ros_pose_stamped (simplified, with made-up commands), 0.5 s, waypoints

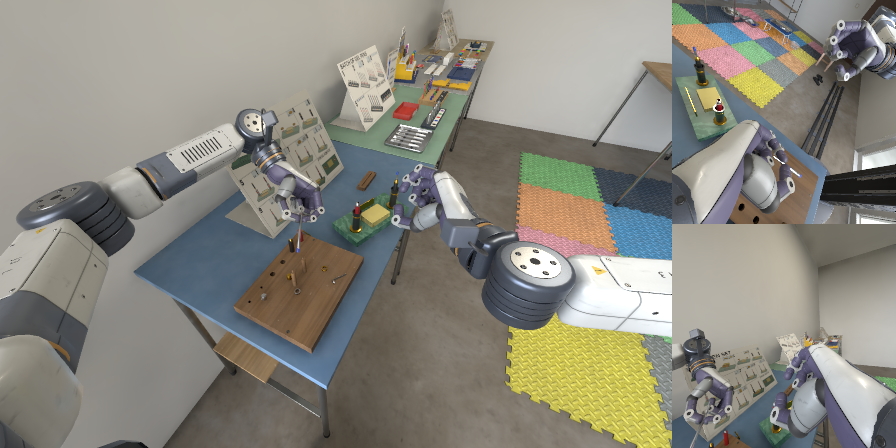R 504 -10 1060, 45 72 -54, 85 -14 52, 10, tips 18 29 106, 18 65 108, 6 44 74, -10 40 66, -21 39 60. L 508 166 963, -81 -20 -54, -44 83 34, 0, tips 18 -35 106, 19 -52 108, 7 -44 67, -10 -42 59, -22 -40 54. Head 12 44. Camera 131 17 1348, 71 15 -69, 20 -98 0
right_pose: {position: {x: 0.5041, y: -0.0099, z: 1.0602}, orientation: {x: -0.588, y: -0.649, z: -0.474, w: 0.086}}
right_gripper: {position: 0.0102}
right_thumb: {thumb_x: 0.0178, thumb_y: 0.0291, thumb_z: 0.1064}
right_index: {index_x: 0.0180, index_y: 0.0653, index_z: 0.1081}
right_middle: {middle_x: 0.0059, middle_y: 0.0435, middle_z: 0.0742}
right_ring: {ring_x: -0.0101, ring_y: 0.0400, ring_z: 0.0658}
right_little: {little_x: -0.0212, little_y: 0.0388, little_z: 0.0597}
left_pose: {position: {x: 0.5076, y: 0.1662, z: 0.9632}, orientation: {x: 0.285, y: -0.831, z: -0.040, w: 0.475}}
left_gripper: {position: 0.0000}
left_thumb: {thumb_x: 0.0176, thumb_y: -0.0354, thumb_z: 0.1062}
left_index: {index_x: 0.0192, index_y: -0.0520, index_z: 0.1076}
left_middle: {middle_x: 0.0066, middle_y: -0.0437, middle_z: 0.0667}
left_ring: {ring_x: -0.0097, ring_y: -0.0419, ring_z: 0.0592}
left_little: {little_x: -0.0217, little_y: -0.0400, little_z: 0.0538}
head: {pan: 0.206, tilt: 0.763}

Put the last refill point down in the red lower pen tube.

right_pose: {position: {x: 0.5044, y: -0.0088, z: 1.0595}, orientation: {x: -0.590, y: -0.646, z: -0.478, w: 0.084}}
right_gripper: {position: 0.0108}
right_index: {index_x: 0.0180, index_y: 0.0652, index_z: 0.1081}
right_middle: {middle_x: 0.0058, middle_y: 0.0437, middle_z: 0.0738}
right_ring: {ring_x: -0.0102, ring_y: 0.0401, ring_z: 0.0654}
right_little: {little_x: -0.0209, little_y: 0.0388, little_z: 0.0598}
left_pose: {position: {x: 0.5313, y: 0.1321, z: 0.9895}, orientation: {x: 0.413, y: -0.671, z: 0.031, w: 0.615}}
left_gripper: {position: 0.0006}
left_thumb: {thumb_x: 0.0179, thumb_y: -0.0381, thumb_z: 0.1053}
left_index: {index_x: 0.0199, index_y: -0.0493, index_z: 0.1059}
left_middle: {middle_x: 0.0066, middle_y: -0.0437, middle_z: 0.0666}
left_ring: {ring_x: -0.0098, ring_y: -0.0411, ring_z: 0.0599}
left_little: {little_x: -0.0215, little_y: -0.0400, little_z: 0.0537}
